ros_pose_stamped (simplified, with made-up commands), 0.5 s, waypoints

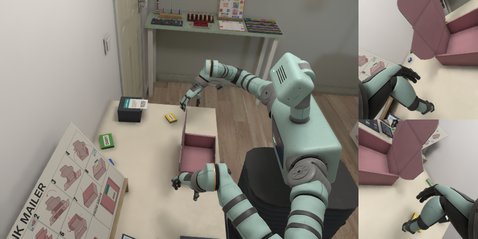R 475 -250 128, 1 1 -100, 83 55 1, 62, tips 13 2 105, 17 76 106, 3 76 106. L 485 228 128, 0 -1 -100, -80 59 0, 61, tips 13 -2 105, 18 -76 106, 3 -77 105. Base. Camera 532 779 907, 0 -77 -64, -100 -4 6
right_pose: {position: {x: 0.4753, y: -0.2504, z: 0.1283}, orientation: {x: 0.472, y: 0.882, z: 0.006, w: 0.002}}
right_gripper: {position: 0.0616}
right_thumb: {thumb_x: 0.0125, thumb_y: 0.0022, thumb_z: 0.1048}
right_index: {index_x: 0.0175, index_y: 0.0764, index_z: 0.1057}
right_middle: {middle_x: 0.0035, middle_y: 0.0763, middle_z: 0.1057}
left_pose: {position: {x: 0.4852, y: 0.2277, z: 0.1282}, orientation: {x: 0.450, y: -0.893, z: 0.003, w: 0.002}}
left_gripper: {position: 0.0613}
left_thumb: {thumb_x: 0.0129, thumb_y: -0.0024, thumb_z: 0.1046}
left_index: {index_x: 0.0179, index_y: -0.0760, index_z: 0.1058}
left_middle: {middle_x: 0.0034, middle_y: -0.0766, middle_z: 0.1054}
base: {forward: 0.0000, left: 0.0000, turn_left: 0.000}

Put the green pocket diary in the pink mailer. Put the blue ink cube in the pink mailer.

right_pose: {position: {x: 0.4825, y: -0.2506, z: 0.1237}, orientation: {x: 0.472, y: 0.882, z: 0.004, w: -0.001}}
right_gripper: {position: 0.0614}
right_thumb: {thumb_x: 0.0126, thumb_y: 0.0028, thumb_z: 0.1046}
right_index: {index_x: 0.0174, index_y: 0.0761, index_z: 0.1056}
right_middle: {middle_x: 0.0035, middle_y: 0.0760, middle_z: 0.1053}
left_pose: {position: {x: 0.4920, y: 0.2277, z: 0.1235}, orientation: {x: 0.450, y: -0.893, z: -0.003, w: 0.006}}
left_thumb: {thumb_x: 0.0129, thumb_y: -0.0027, thumb_z: 0.1046}
left_index: {index_x: 0.0179, index_y: -0.0768, index_z: 0.1056}
left_middle: {middle_x: 0.0035, middle_y: -0.0761, middle_z: 0.1054}
base: {forward: 0.0988, left: 0.0000, turn_left: 0.000}
